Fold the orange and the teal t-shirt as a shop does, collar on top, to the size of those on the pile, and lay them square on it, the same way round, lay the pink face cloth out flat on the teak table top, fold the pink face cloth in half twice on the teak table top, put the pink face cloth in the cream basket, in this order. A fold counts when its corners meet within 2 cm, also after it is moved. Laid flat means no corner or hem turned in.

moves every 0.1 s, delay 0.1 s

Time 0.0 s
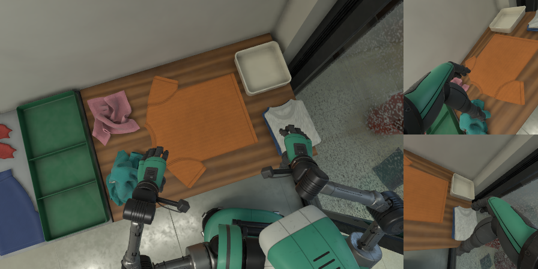C581 R567713271501600500509500600096t515488623i521606624m504606625r487607622l472604602e638702225 L472715255500600500492500400096t515512623i521394624m504394625r487393622l472396602e454727175

hold
R500497499 L500497499
R500490497501500500500e499493499 L500491497501500500500e497496502
R500482496e499485497 L500483496e495490502
R500475495e499477494 L500476496e494481500
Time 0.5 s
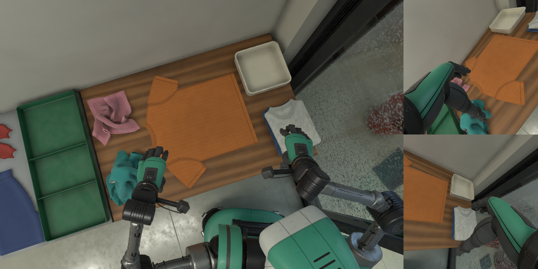C581 R567710271501600501509499600096t515488623i521606624m504606625r487607622l472604602e638701224 L472713255500600501491501400096t515512623i521394624m504394625r487393622l472396602e454726175

R500473496e498475493 L500473497e497473498
R500471499501500500500e496474493 L500470498501500500500e499469496
R500474501e497475493 L500474500e499471496
R500477500e498476493 L500477500e498474496
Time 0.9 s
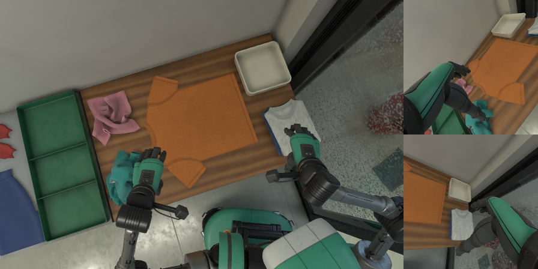C581 R567698269501600502509498600096t515488623i521606624m504606625r487607622l472604602e637691221 L471701253500600502492502400096t515512623i521394624m504394625r487393622l472396602e452716174

R500480500e499477494 L500480500e498476496
R500480500e499478494 L500479500e498474495
R500481500e499477494 L501480500e498475495
R500479500e499477494 L501480501e498474495
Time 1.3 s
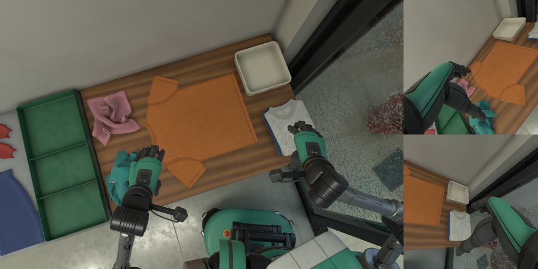C581 R567690270501600502509498600096t515488623i521606624m504606625r487607622l472604602e637682219 L471693253500600502492502400096t515512623i521394624m504394625r487393622l472396602e452706172

R501478501e498476494 L500478501e499472495
R501479501e498476494 L500478501e499472495
R501480501499500500500e498477494 L500479501500500500500e499472496
R500480501e498477494 L500480501e499473496
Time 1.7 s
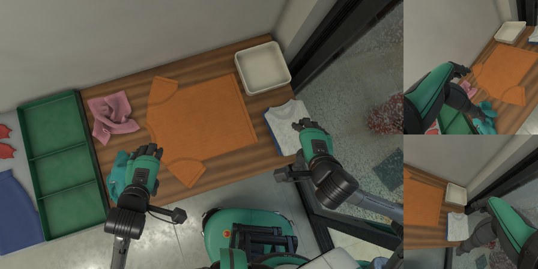C581 R567681270501600502509498600096t515488623i521606624m504606625r487607622l472604602e636672216 L472684254500600502492502400096t515512623i521394624m504394625r487393622l472396602e451694170

R500479502e497477494 L500478502499500500500e500471496
R500481502e498479495 L500480502e500473497
R501486502e500482497 L501486502e498479498
R501493503499500500500e501488499 L501493502e497488499
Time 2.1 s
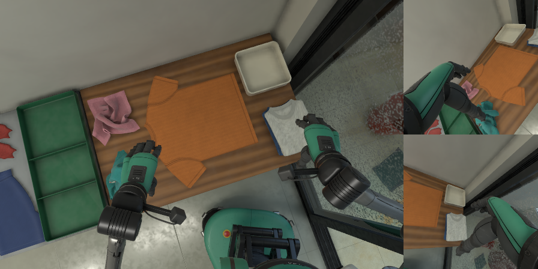C581 R567673270501600501509499600096t515488623i521606624m504606625r487607622l472604602e635663214 L471676254500600501492501400096t515512623i521394624m504394625r487393622l472396602e451683169

R500499503 Le498496501
hold
L500500501
L500498500500500500500
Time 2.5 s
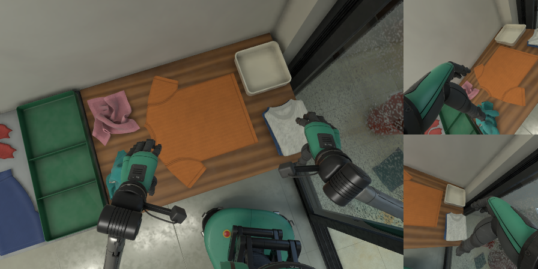C581 R567673271501600500509500600096t515488623i521606624m504606625r487607622l472604602e635661214 L472676255500600501492501400096t515512623i521394624m504394625r487393622l472396602e451680168

R501497498
hold
B504504507
B511512521
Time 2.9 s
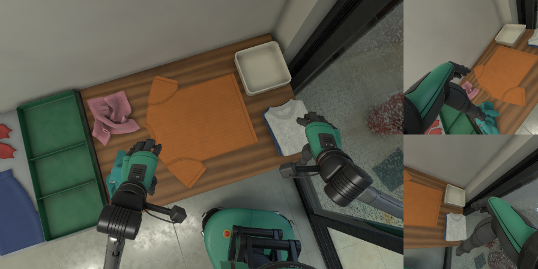C581 R567673271501600500509500600096t515488623i521606624m504606625r487607622l472604602e635661214 L472675255500600500492501400096t515512623i521394624m504394625r487393622l472396602e451680169

B520522539
B527530554
B532537564
B535541570
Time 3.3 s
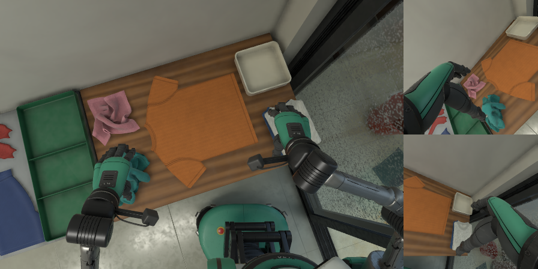C581 R545673279501600500497500600096t515488623i521606624m504606625r487607622l472604602e622661227 L452675251500600501503501400096t515512623i521394624m504394625r487393622l472396602e442680164

L499499499 B535542572
B534539570
B530535562
B524528550
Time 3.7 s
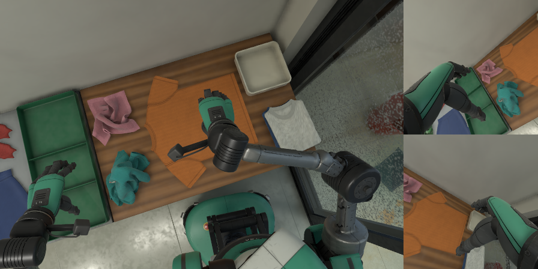C581 R503673286501600500477500597096t515488623i521606624m504606625r487607622l472604602e590661249 L417675241500600501523500403096t515512623i521394624m504394625r487393622l472396602e426680153

B517519534
B509509517
hold
hold
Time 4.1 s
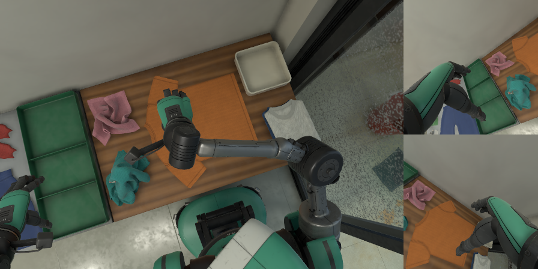C581 R484673286502600500469500595096t515488623i521606624m504606625r487607622l472604602e571661259 L402676234501600501531500405096t515512623i521394624m504394625r487393622l472396602e418680146

hold
hold
hold
hold
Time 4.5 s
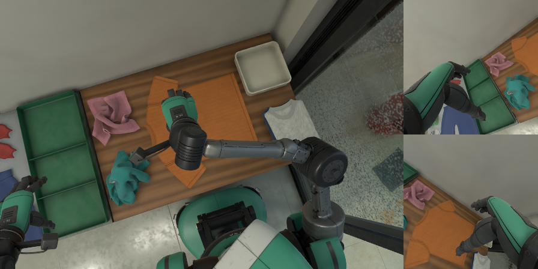C581 R486672286501600500470500595096t515488623i521606624m504606625r487607622l472604602e571661259 L404675234500600501531501405096t515512623i521394624m504394625r487393622l472396602e418680146

hold
hold
hold
R498501498499499501500
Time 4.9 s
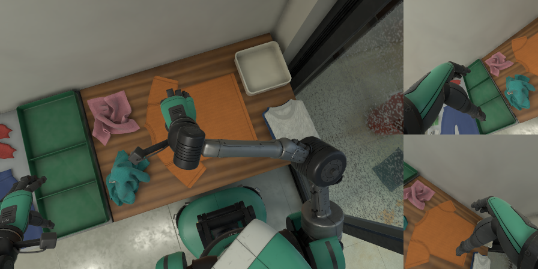C581 R486672286501600500470500595096t515488623i521606624m504606625r487607622l472604602e571661259 L404675234500600501531501405096t515512623i521394624m504394625r487393622l472396602e418680146

R494505496496498503500
R490508493493496506500
R487511488489495509500e505507507
R484512483486493511500e507509508
